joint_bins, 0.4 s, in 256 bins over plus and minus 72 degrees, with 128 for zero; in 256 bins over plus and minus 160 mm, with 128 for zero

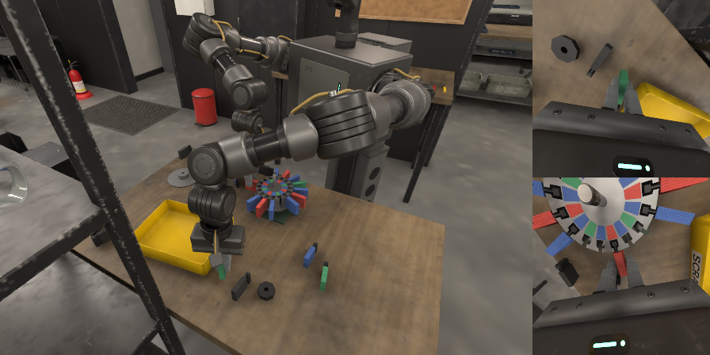R joints 111 -5 -115 110 -58 12 -94, 409 7 76, -1 0 -100, 88 47 -1, 19. L joints 105 19 -125 73 -65 22 15, 631 243 65, 0 0 -100, 78 -63 1, 11. Torso joints 714. Base. Camera 768 651 641, -43 -67 -60, -83 55 -1

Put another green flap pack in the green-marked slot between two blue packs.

133 136 133 135 124 132 147 57 142 137 137 156 118 127 154 0 129 128 128 128
